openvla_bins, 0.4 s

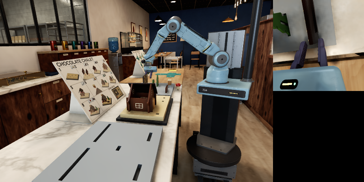R 79 -115 1301, -15 90 -40, -96 -4 28, 29. Base. Camera 1132, -5 -96 -27

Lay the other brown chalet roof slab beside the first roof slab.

130 132 126 128 128 128 103 128 128 128
